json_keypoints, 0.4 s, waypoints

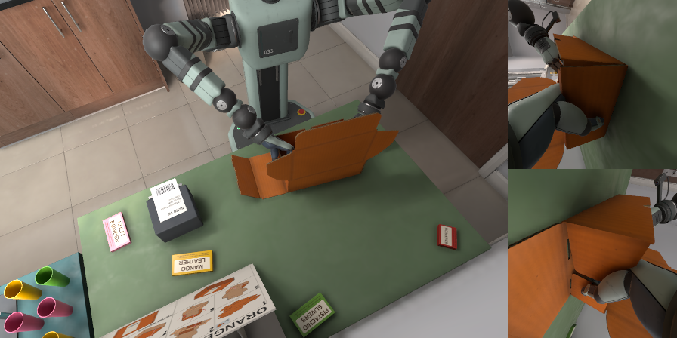R 586 -117 33, 78 -10 -62, 9 99 -5, 0, tips 9 32 104, 18 41 105, 2 42 104, -10 41 103. L 574 102 28, 57 0 -82, 0 100 0, 5, tips 11 -32 104, 17 -49 104, 3 -49 104, -10 -50 102. Base. Camera 1023 -252 821, -51 5 -86, 24 97 -9
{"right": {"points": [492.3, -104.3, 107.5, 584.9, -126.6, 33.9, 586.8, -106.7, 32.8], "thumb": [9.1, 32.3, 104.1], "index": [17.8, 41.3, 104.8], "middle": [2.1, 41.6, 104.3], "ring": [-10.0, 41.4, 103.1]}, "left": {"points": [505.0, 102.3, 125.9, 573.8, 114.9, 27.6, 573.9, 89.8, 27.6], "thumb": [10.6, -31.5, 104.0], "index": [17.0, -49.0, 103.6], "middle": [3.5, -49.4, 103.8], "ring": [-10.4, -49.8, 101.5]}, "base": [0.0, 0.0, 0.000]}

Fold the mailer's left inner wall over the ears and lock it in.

{"right": {"points": [492.5, -106.5, 93.0, 587.3, -128.8, 22.2, 589.0, -108.9, 21.1], "thumb": [18.5, 72.2, 77.6], "index": [15.0, 19.0, 91.1], "middle": [4.7, 31.0, 97.7], "ring": [-9.2, 34.7, 99.4]}, "left": {"points": [506.6, 105.1, 127.2, 576.5, 117.4, 29.5, 576.3, 90.9, 29.6], "thumb": [10.5, -30.5, 104.1], "index": [17.0, -50.1, 103.7], "middle": [3.4, -50.5, 103.9], "ring": [-10.4, -50.8, 101.5]}, "base": [0.0, 0.1, 0.000]}
